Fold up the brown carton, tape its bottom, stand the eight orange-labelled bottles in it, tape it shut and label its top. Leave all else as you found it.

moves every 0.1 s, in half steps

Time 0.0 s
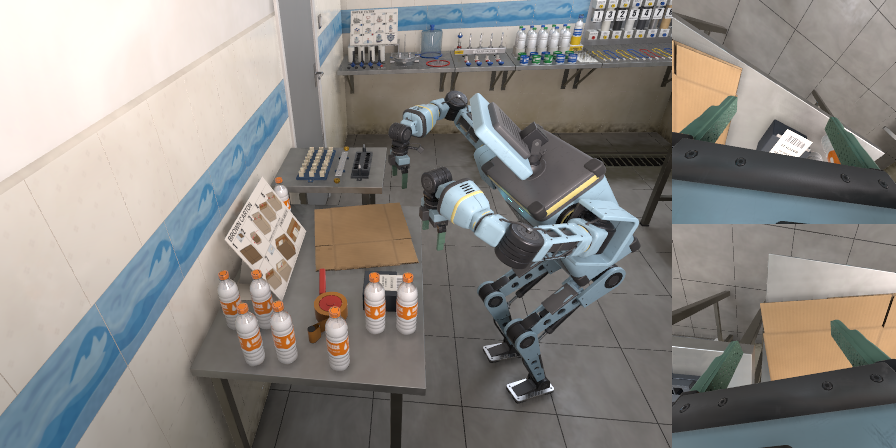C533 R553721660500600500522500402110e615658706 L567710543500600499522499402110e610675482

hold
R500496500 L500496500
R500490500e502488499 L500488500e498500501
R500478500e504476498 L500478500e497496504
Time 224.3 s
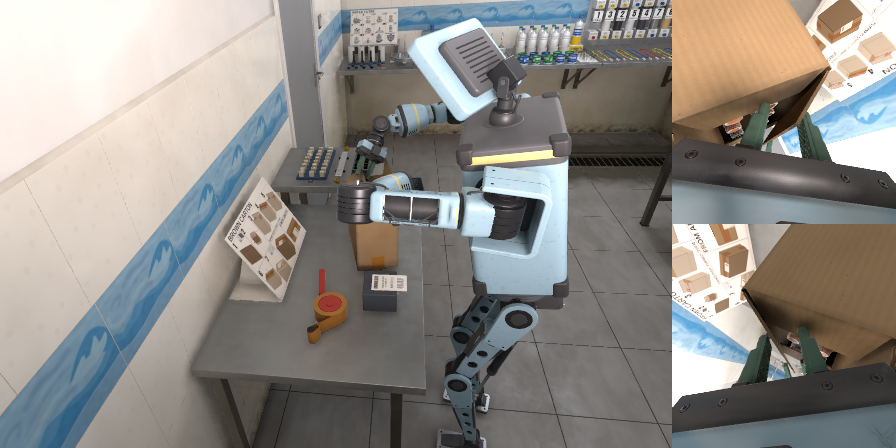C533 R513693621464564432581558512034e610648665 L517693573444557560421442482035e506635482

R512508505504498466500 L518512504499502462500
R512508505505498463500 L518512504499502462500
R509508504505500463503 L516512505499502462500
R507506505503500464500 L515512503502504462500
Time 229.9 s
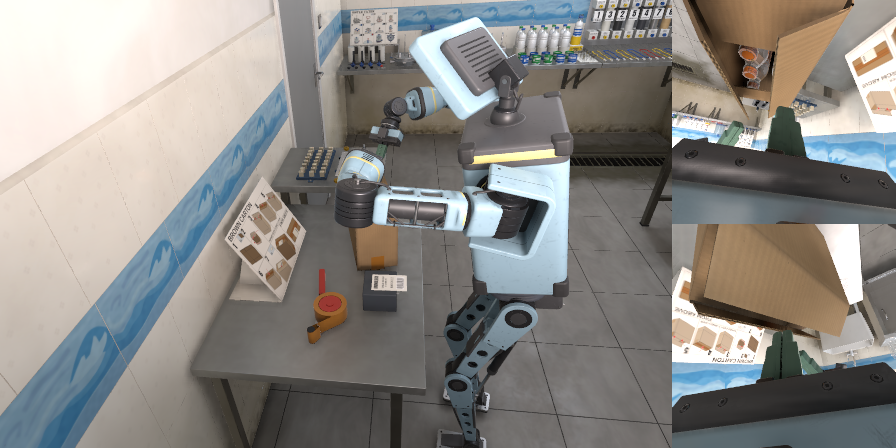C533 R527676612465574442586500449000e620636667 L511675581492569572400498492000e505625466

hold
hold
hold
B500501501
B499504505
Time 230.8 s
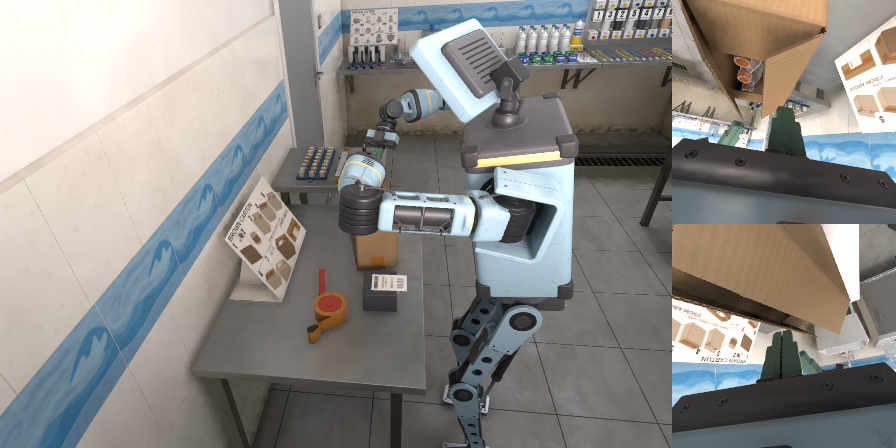C533 R523676603468573440588500453000e613636662 L509675572489569572401498487000e507625456

B494522533
B493525537
B492528541
B491530545
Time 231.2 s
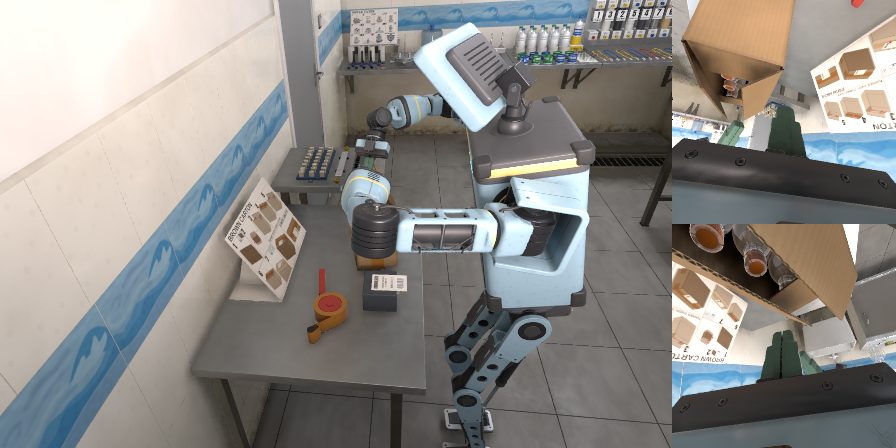C533 R514676582475574437593500463000e598636651 L504675549481569570403498476000e515625434

B490532548
B489534551
B488536554
B488537556
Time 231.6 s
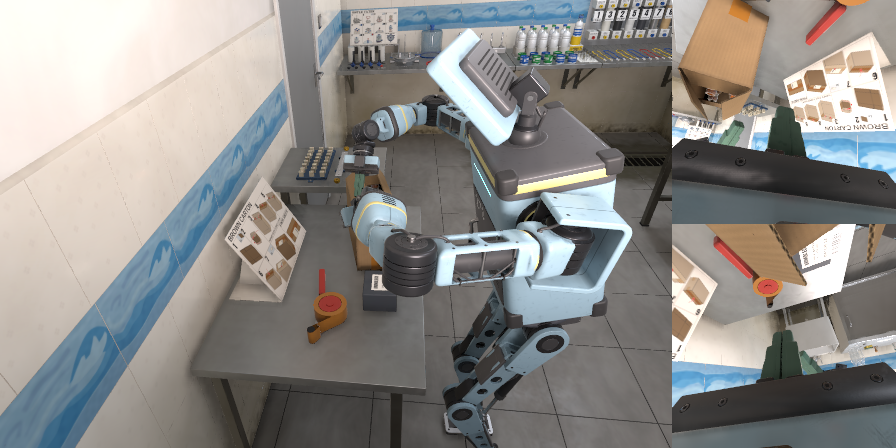C533 R507676552485574434597500478000e579636632 L501675517471569566408498462000e530625405

B487538557
B487538557
B488538558
B488538557
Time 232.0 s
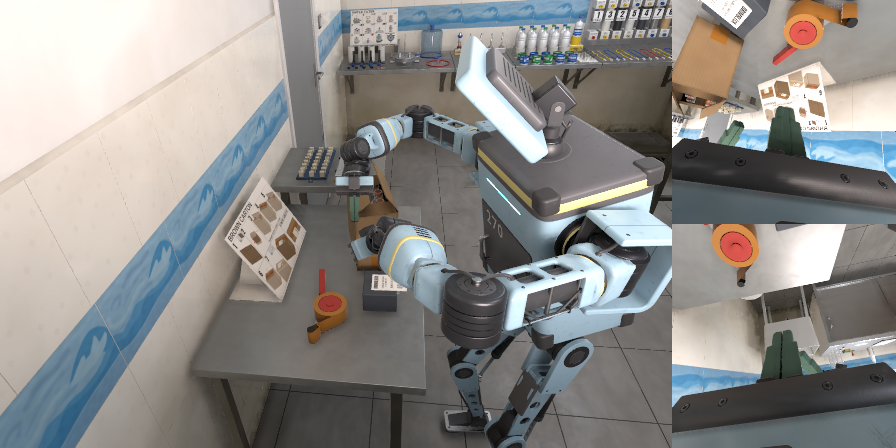C533 R504676516496574432600500495000e561636607 L504675481460569560416498446000e552625375

B488538556
B488537555
B489535553
B489533551
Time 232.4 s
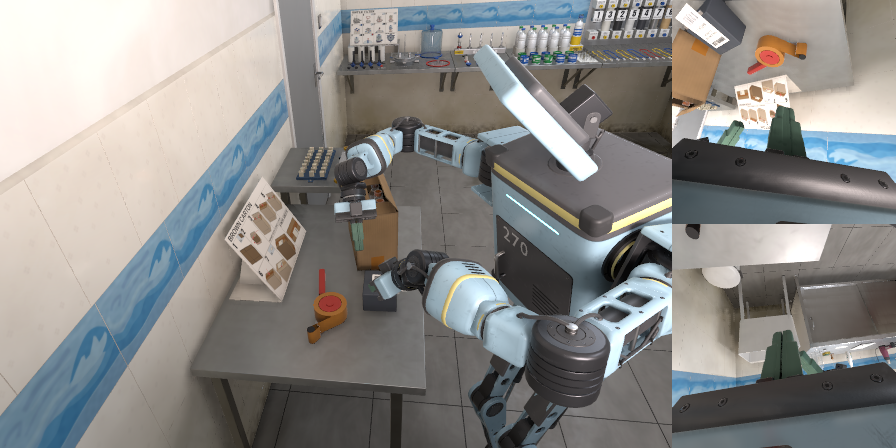C533 R507676481508574433599500511000e548636581 L513675447450569553426498433000e578625351

B490531547
B491529543
B492527540
B493524536
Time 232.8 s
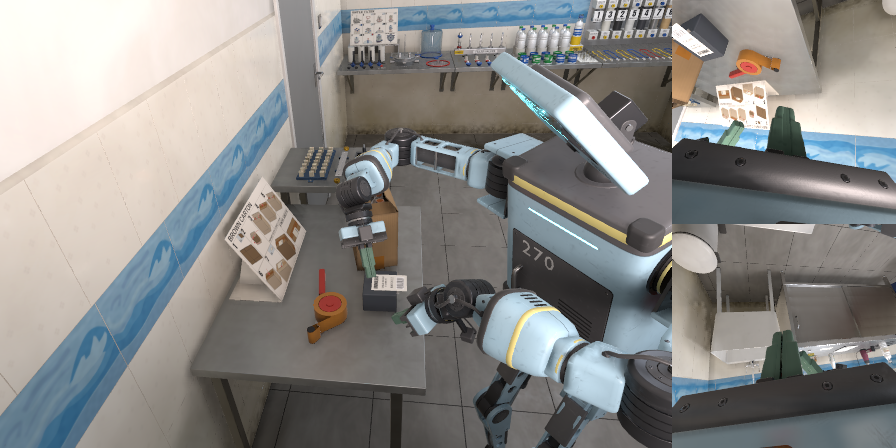C533 R514676454517574434597500524000e541636559 L524675421444569546435498424000e601625335

B494520531
B495517525
B496514520
B497510514
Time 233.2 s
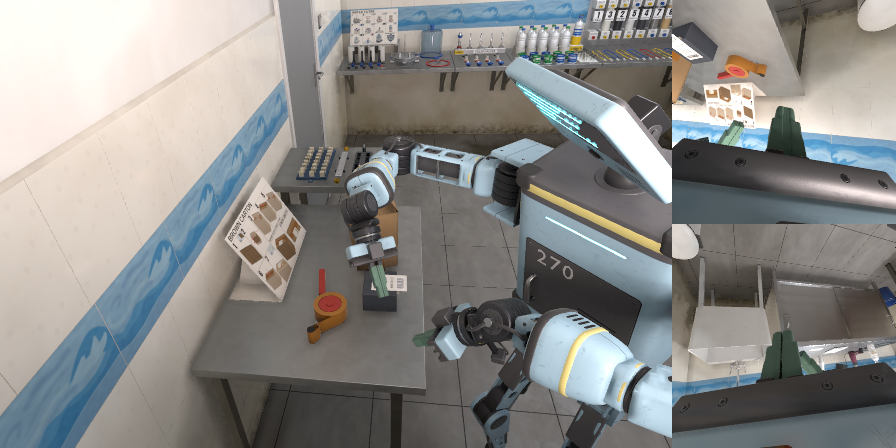C533 R519676439522574436595500532000e538636545 L533675407440569541442498419000e616625327

B498506509
hold
hold
hold
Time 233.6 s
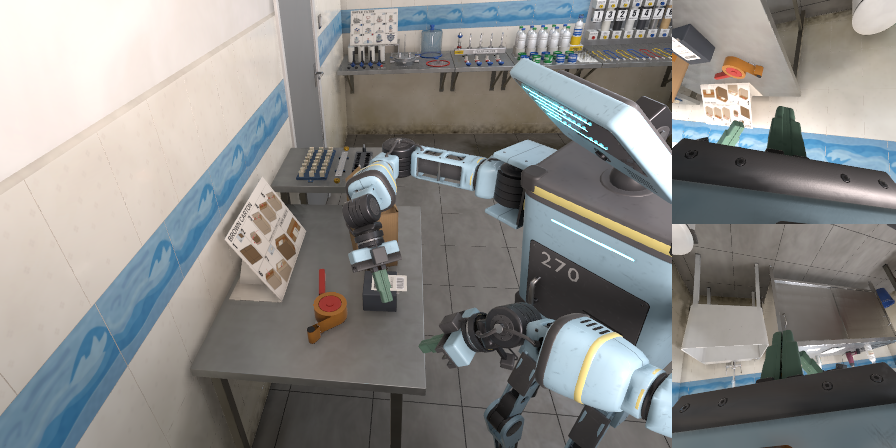C533 R521676436523574436594500534000e538636542 L535675404440569540443498418000e619625325

hold
hold
R488514525510520485540
R475528550518540470540
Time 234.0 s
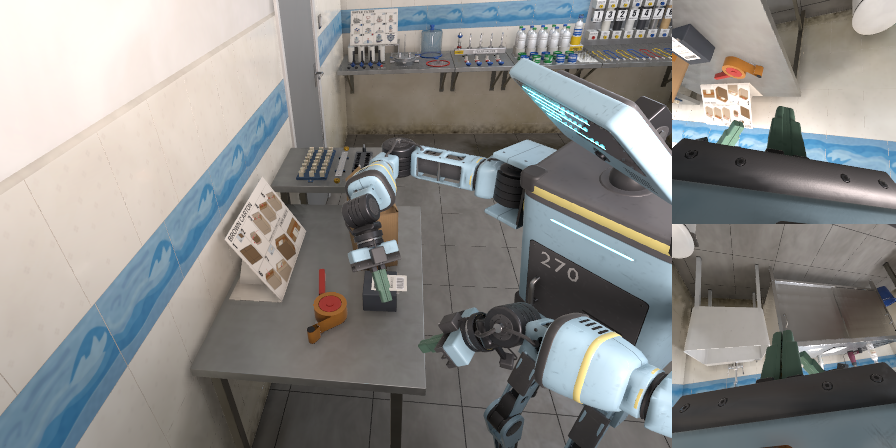C533 R520677438522575437596495528004e538636543 L534675404440569540443498418000e619625325

R470532562519550464540
R472532561521550463537
R473532558522550465500
R472534557521550468500
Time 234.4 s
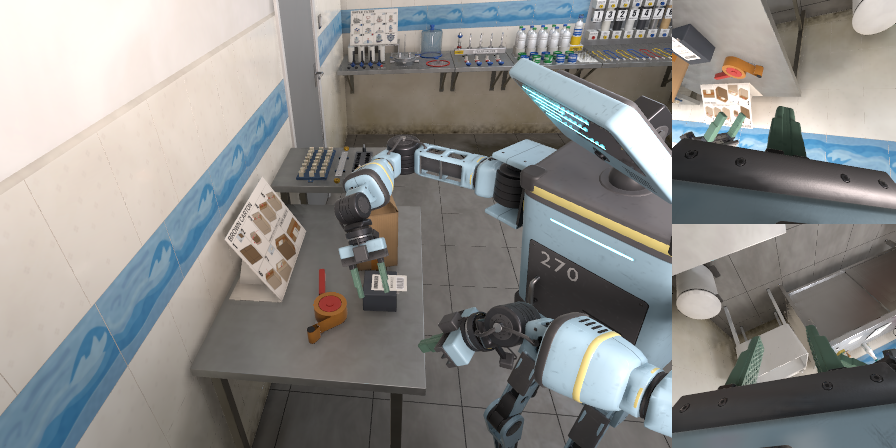C533 R513684451520579441594468489055e543636549 L534675404440569540443498418000e619625325

R471534559519552469500
R472534561519554469500
R473532558519552469500
R470532558518552470500
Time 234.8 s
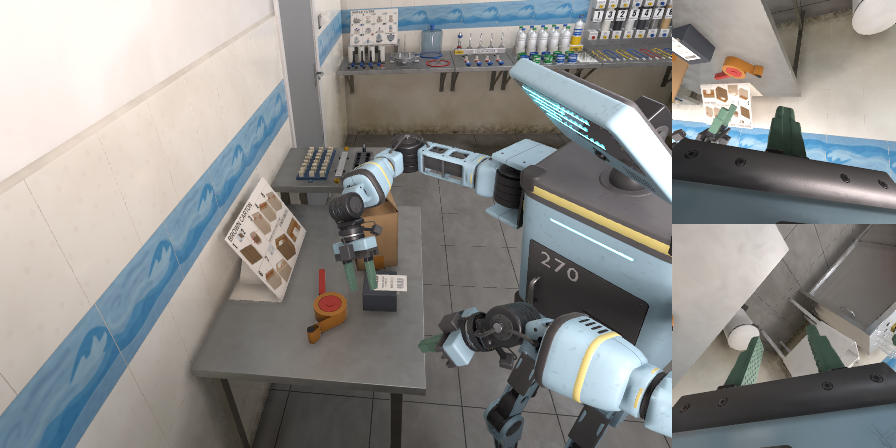C533 R507691463516583446572453449055e546637553 L534675404440569540443498418000e619625325

R471532559518554470500
R472532561519556472500
R471532559517556473500
R471532559515556473500
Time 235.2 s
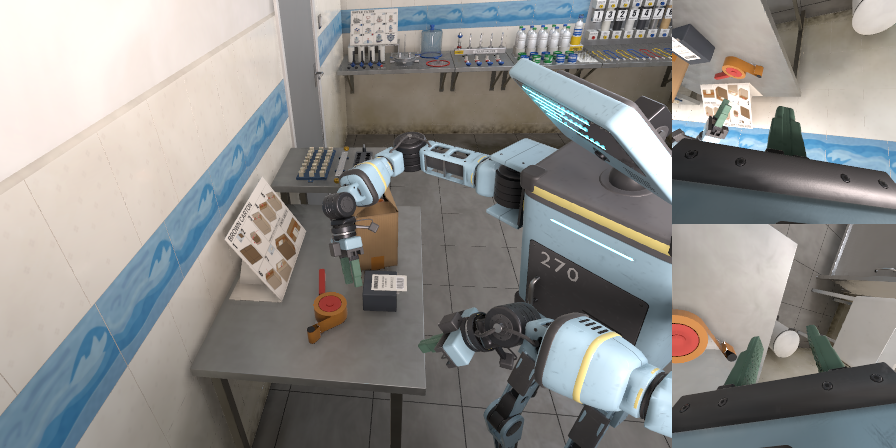C533 R501698476513586452534450420055e549638555 L534675404440569540443498418000e619625325

R473532558515556473500
R473532558516556475500
R471532559514556476500
R471532559515558478500
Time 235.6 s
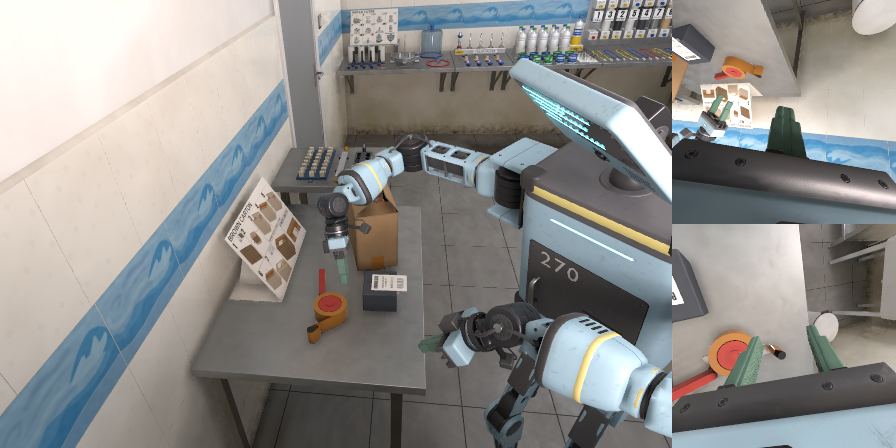C533 R494705489511589457488458410055e550638556 L534675404440569540443498418000e619625325

R471532559515558478500
R473532558514558479500
R473532558512560480500
R471530559513560482500
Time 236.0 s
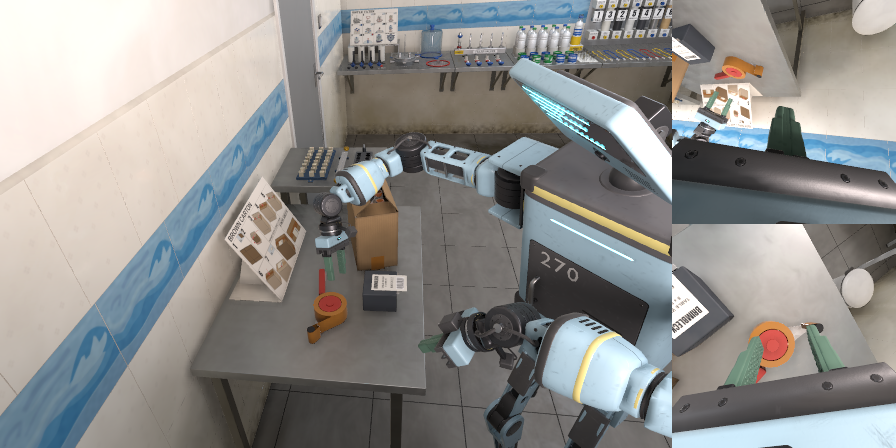C533 R488712502507592462444472422055e550639556 L534675404440569540443498418000e619625325

R471532559513560482500
R471532559513560482500e491498491
R473534558511560483500
R471532555510562485500
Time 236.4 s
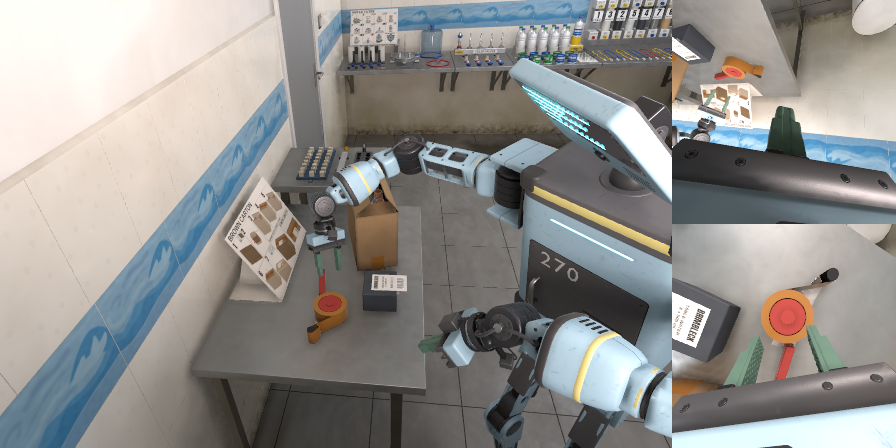C533 R482718514504595468413488453055e548639555 L534675404440569540443498418000e619625325

R473542556510562485500
R476548547508558486500
R483568535507542492500
R490580519504524495500
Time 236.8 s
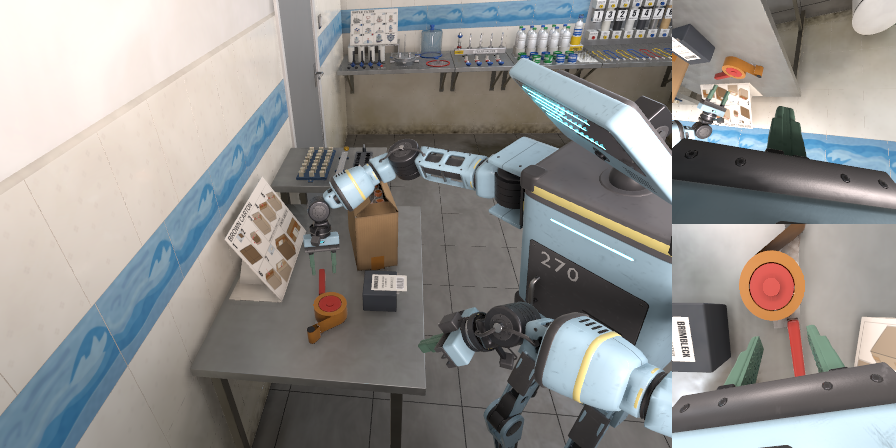C533 R477730525502596473400499491055e545643550 L534675404440569540443498418000e619625325

R496554509504512498500
R499518503
R500500500
hold
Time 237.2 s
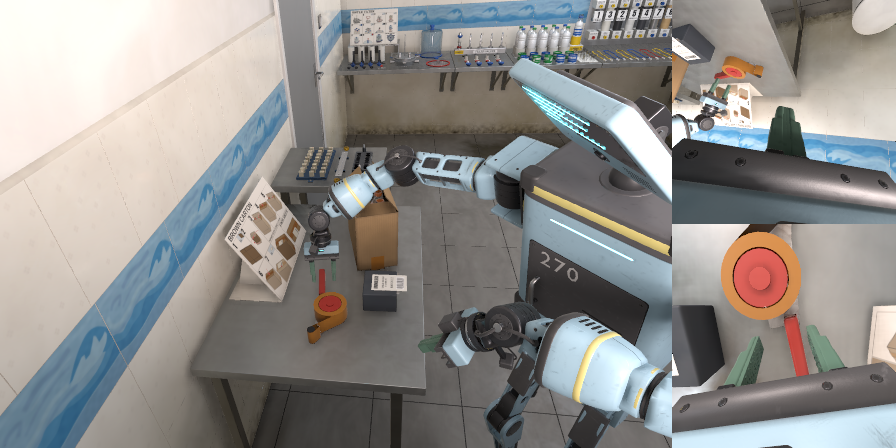C533 R476737526501597475400500497055e543646548 L534675404440569540443498418000e619625325

hold
hold
R491524500
R487546501498498501500
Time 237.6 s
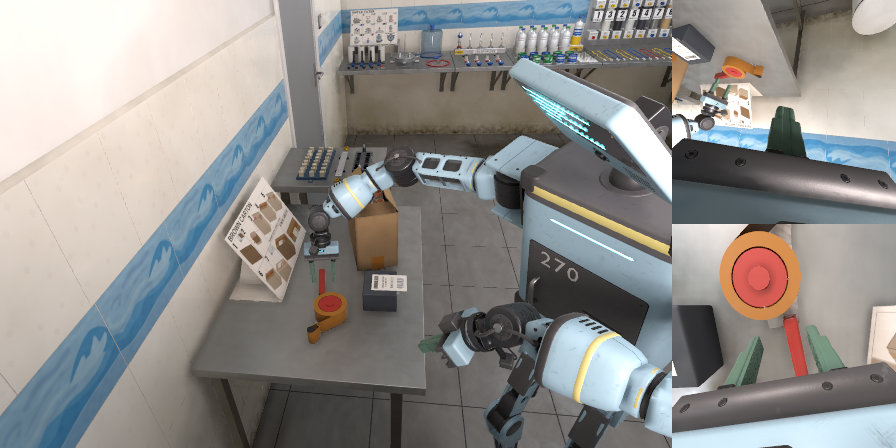C533 R476739526501597475400500496055e542647547 L535675404440569540443498418000e619625325

R487560501
R488558502
R493558499
R497554499e487540459
